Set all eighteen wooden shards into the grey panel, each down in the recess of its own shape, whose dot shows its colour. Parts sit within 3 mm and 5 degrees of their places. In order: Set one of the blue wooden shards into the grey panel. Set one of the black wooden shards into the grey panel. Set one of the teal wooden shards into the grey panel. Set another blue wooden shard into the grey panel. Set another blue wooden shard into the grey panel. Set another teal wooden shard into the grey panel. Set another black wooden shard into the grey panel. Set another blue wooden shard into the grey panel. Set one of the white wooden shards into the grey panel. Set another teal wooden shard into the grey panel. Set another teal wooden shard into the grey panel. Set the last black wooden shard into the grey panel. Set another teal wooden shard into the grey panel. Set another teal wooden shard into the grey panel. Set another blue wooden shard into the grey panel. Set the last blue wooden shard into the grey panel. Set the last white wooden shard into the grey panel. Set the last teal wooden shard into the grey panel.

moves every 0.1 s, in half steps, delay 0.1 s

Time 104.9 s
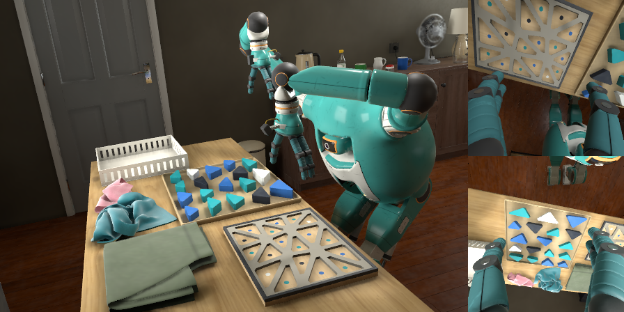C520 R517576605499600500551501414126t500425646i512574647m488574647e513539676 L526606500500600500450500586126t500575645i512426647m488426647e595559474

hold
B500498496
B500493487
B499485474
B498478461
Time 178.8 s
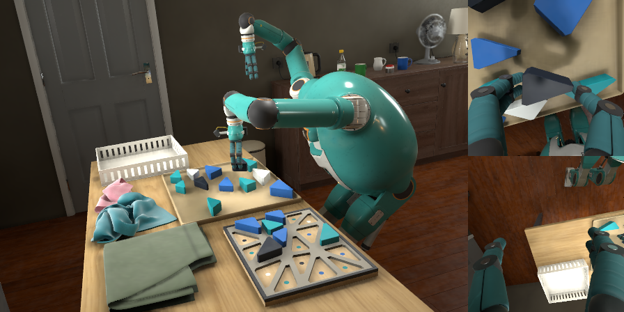C520 R512576723500600500516500401126t500425646i512574647m488574647e567553760 L492640612501600499513501599072t500547646i512460647m488457647e513579541

L500498500
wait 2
L501494494
L500490482500498500500
L498490457500492500500
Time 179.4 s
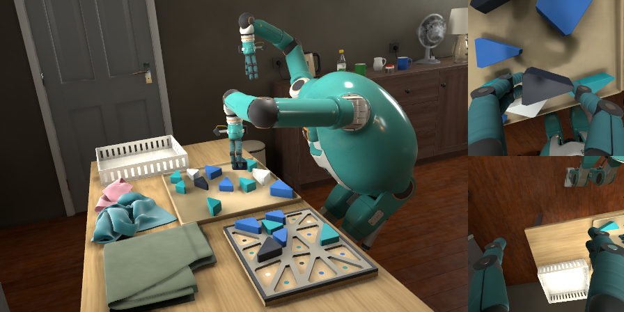C520 R512576723500600500516500401126t500425646i512574647m488574647e567553760 L492639611501600499513501599072t500547646i512460647m488457647e514579540

L497494429500488500500e534492443
L498496404500484500500e550488424
L499498385500482500500
L500500379500482500500
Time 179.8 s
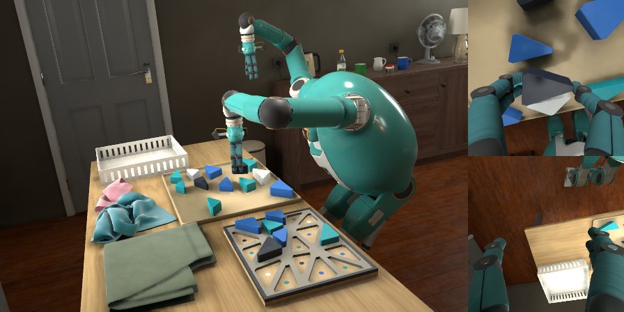C520 R512575723500600500516500401126t500425646i512574647m488574647e567553760 L491637591500600500502500600072t500547646i512460647m488457647e525577524

L497500377500480500500
L497500377500480498500
L497500375498480499500
L497500377498480500500e575494451
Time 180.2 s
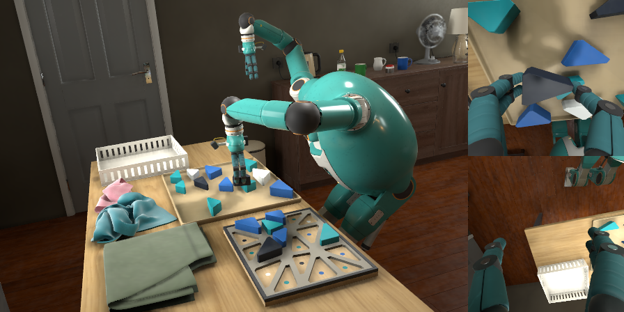C520 R512576723500600500516500401126t500425646i512574647m488574647e567553760 L491637567501600500488500599072t500547646i512460647m488457647e537577511

L497500377498480500500e574492458
L497498375500480500500e564494468
L497500377500480500500
L499502377498480500500
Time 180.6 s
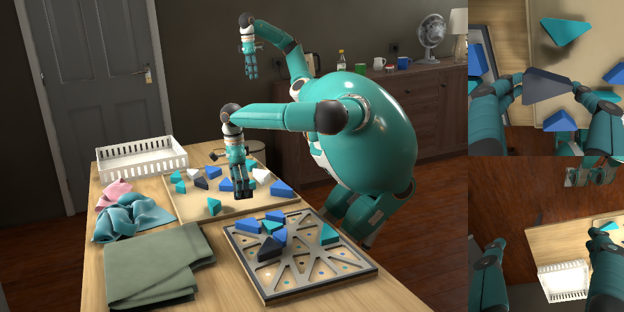C520 R512575723500600500516500401126t500425646i512574647m488574647e567553760 L490637539501600501473500596072t500547646i512460647m488457647e553576502

L499500377498480500500
L497500377498480500500
L497500377498480500500
L498500389498482500500
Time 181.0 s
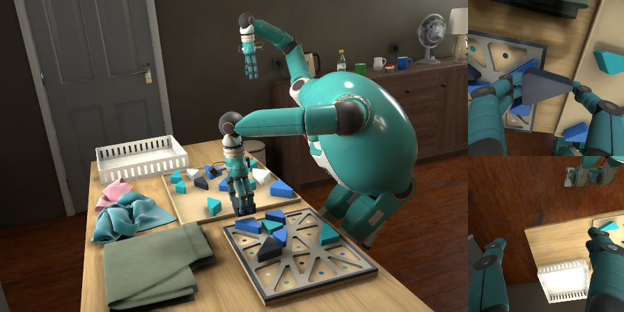C520 R512576723500600500516500401126t500425646i512574647m488574647e567553760 L490638509500600500457500590072t500547646i512460647m488457647e564577498

L500504403498484500500
L499512434500490500500
L497518464500494500500
L499520486
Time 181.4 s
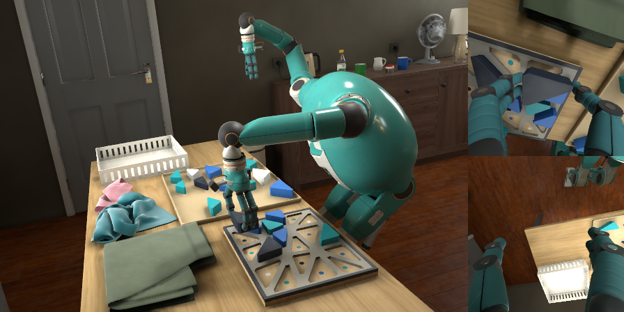C520 R512576723500600500516500401126t500425646i512574647m488574647e567553760 L489640493500600501449499586072t500547646i512460647m488457647e564578498

L501520496498500500500
L500514500
hold
L500502502
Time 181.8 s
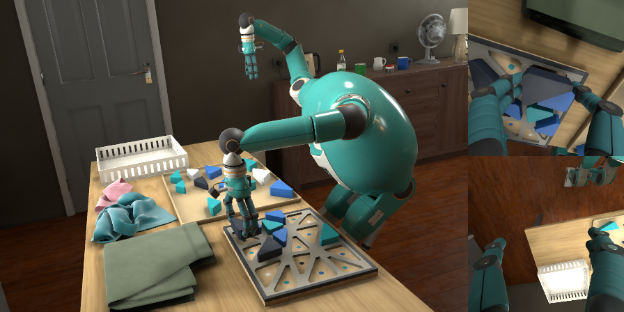C520 R512576723500600500516500401126t500425646i512574647m488574647e567553760 L489643493500600500449500586072t500547646i512460647m488457647e564579498

hold
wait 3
L500502500
L500506500
L500510500e499492502
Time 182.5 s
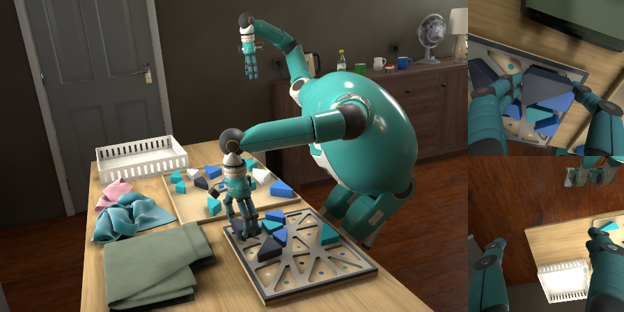C520 R512576723500600500516500401126t500425646i512574647m488574647e567553760 L490643493500600500449500586072t500547646i512460647m488457647e564579498

L500512502e499492502
L499510502e500502500
L500512500
L500512498
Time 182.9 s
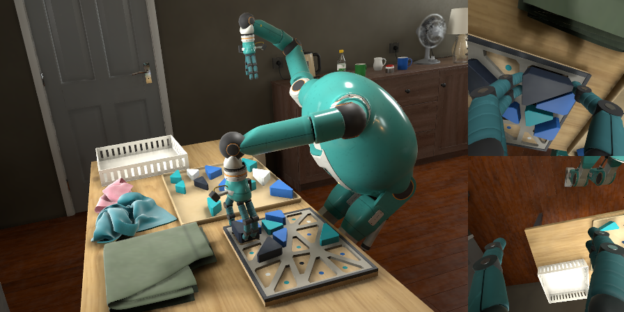C520 R512576723500600500516500401126t500425646i512574647m488574647e566553760 L490646493500600500449500586072t500547646i512460647m488457647e564579498

L500510500
L500506500
L500504500
hold
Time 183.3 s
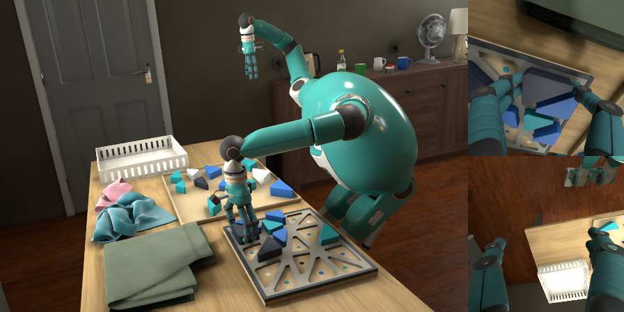C520 R512576723500600500516500401126t500425646i512574647m488574647e566553760 L489648493500600500449500586072t500547646i512460647m488457647e564579498

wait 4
Lt500495500i500505500m500503500
L500498500t500501500i500501500m500500501
L500496500t500502500i500498500m500498500
L500494500t500503500i500497500m500497500
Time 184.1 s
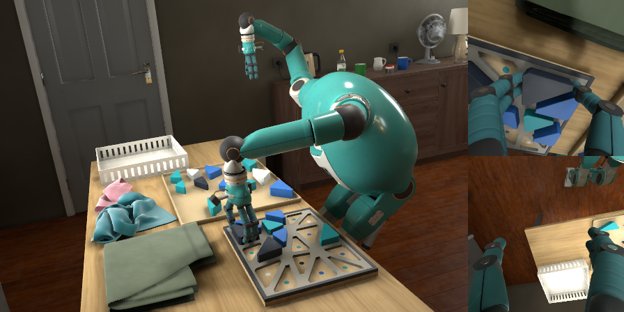C520 R512576723500600500516500401126t500425646i512574647m488574647e566553760 L489648493500600500449500586074t500548646i512459647m488456647e564579498

L500488500t500503500i500496500m500496500
L500480502t500507500i500489500m500492500
L498468509i500489500m500491500
L496462519t500504500m500493499
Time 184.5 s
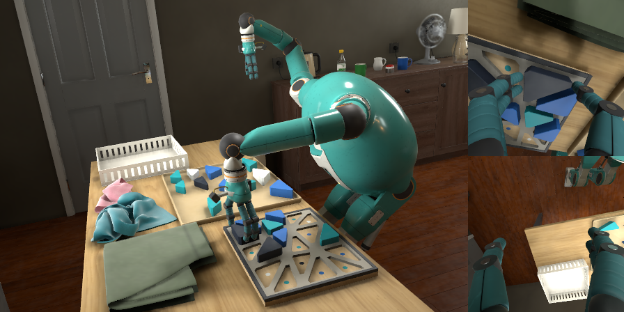C520 R512576723500600500516500401126t500425646i512574647m488574647e566553760 L490645494500600500449500586085t500554646i512452647m488451647e564578498

L490474545500498500500t500501500
L485490576500496500500
L479498602500496500500
L476500617500496500500
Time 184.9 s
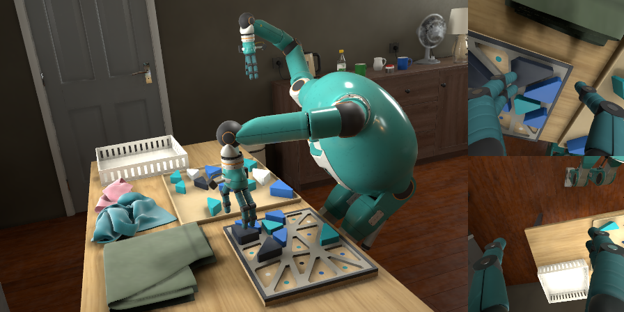C520 R512575723500600500516500401126t500425646i512574647m488574647e566553760 L488640503500600500448500585092t500556646i512446647m488446647e562578499

L476500623502496500500e451496520
L476500625502494500500
L476500625
L476502625500496500500
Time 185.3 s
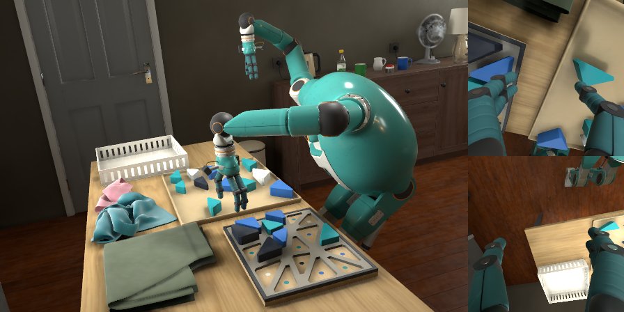C520 R512576723500600500516500401126t500425646i512574647m488574647e566553759 L482640530500600500445500583093t500555646i512446647m488445647e552577502

L476500625502494500500
L476500625502494500500
L474500625500494500500e428500558
L474500625500496500500e429496566
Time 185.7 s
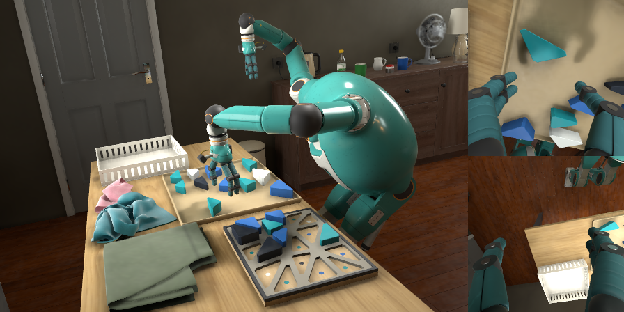C520 R512576723500600500516500401126t500425646i512574647m488574647e566553760 L477640561500600500441500581093t500556646i512446647m488445647e532579515

L476500625502496501500e431498574
L476502625502494500500
L476500625500494500500
L476500625500496502500
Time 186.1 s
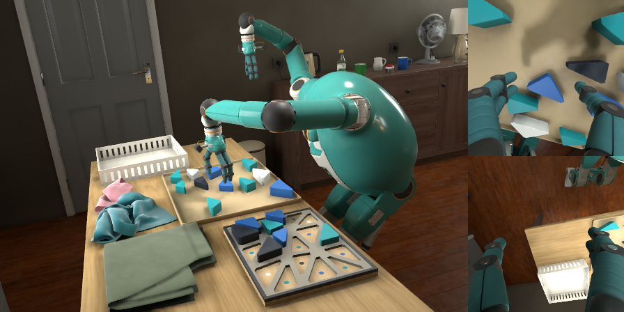C520 R512576723500600500516500401126t500425646i512574647m488574647e567553760 L471640588501600500438501578093t500556646i512446647m488445647e517579534

L476500625500496502500
L477502621500496500500
L480506606502496500500
L485508584502496501500
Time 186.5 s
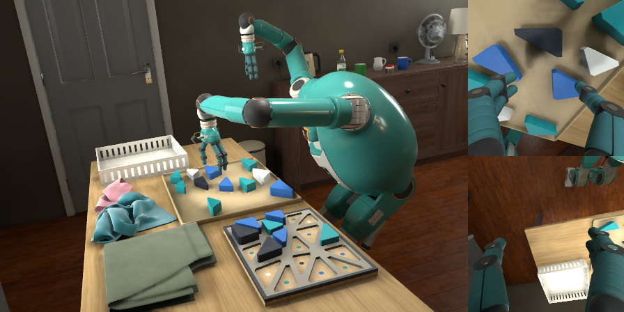C520 R512576723500600500516501401126t500425646i512574647m488574647e567553760 L466640612501600499436501577093t500556646i512446647m488445647e509580551

L492510551
L495510524
L497508507
L499504502
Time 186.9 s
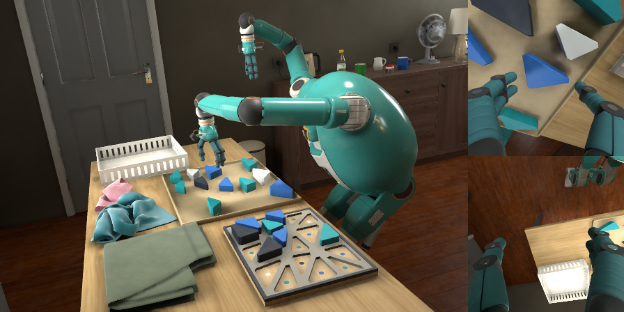C520 R512576723500600500516500401126t500425646i512574647m488574647e567553760 L464642625500600500434500575093t500556646i512446647m488445647e506582563

L500502500
hold
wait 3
L500502500
L500506500
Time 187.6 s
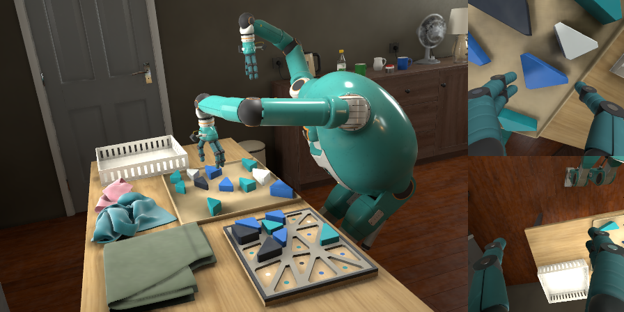C520 R512576723500600500516500401126t500425646i512574647m488574647e567553760 L464643625500600500434500576093t500556646i512446647m488445647e506583563

L500512502
L502516501
L502520500
L500524500
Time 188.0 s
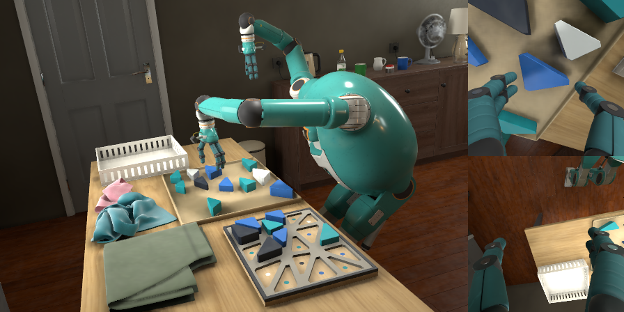C520 R512576723500600500516500401126t500425646i512574647m488574647e567553760 L464645626500600500434500576093t500556646i512446647m488445647e506584563

L500524500500500498500
L500518500
L500510500
L500504500
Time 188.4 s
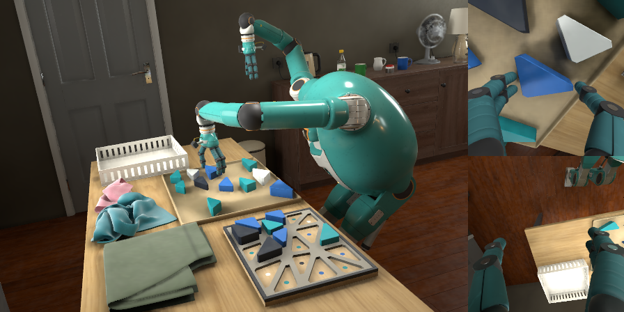C520 R512576723500600500516500401126t500425646i512574647m488574647e567553760 L464650625501600500434501576093t500556646i512446647m488445647e506587563

hold
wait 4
Lt500493500i500505500m500505500
hold
Lm500505500
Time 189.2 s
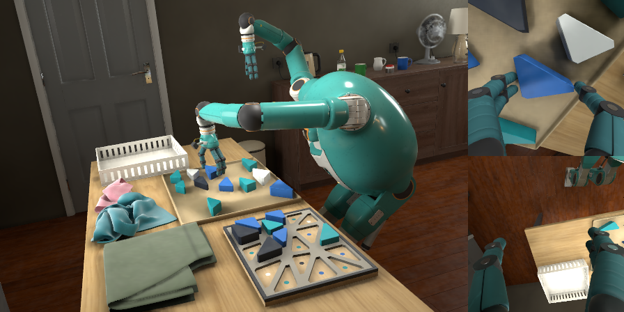C520 R512576723500600500516500401126t500425646i512574647m488574647e567553760 L464650626501600500434500576085t500551646i512449647m488449646e506587563

Lt500498500i500505500m500505500
Lt500504500i500505500m500505500
Li500499500m500505500
Li500499500m500505500
Lm500505500
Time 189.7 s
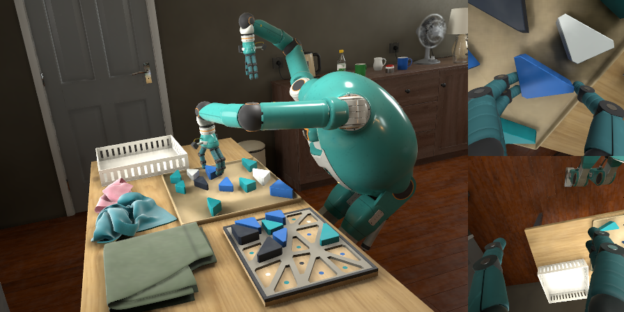C520 R512576723500600500516500401126t500425646i512574647m488574647e567553760 L464650625501600500434500575083t500553646i512452647m488454646e506587563

Lm500505500
Lt500497500m500501500
Lt500492500i500503500m500502500
Lt500489500i500506500m500505500
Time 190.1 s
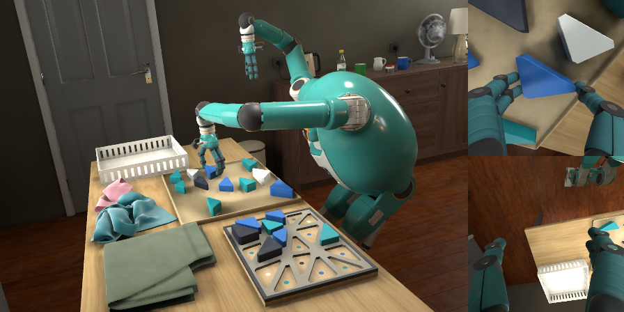C520 R512576723500600500516500401126t500425646i512574647m488574647e567553760 L464650625501600500434500575082t500552646i512451647m488456646e506587563

Lt500488500i500507500m500508500
Lt500490500i500506500m500510500
L500496500t500490500i500507500m500511499
L500488500
L500476500e500482502
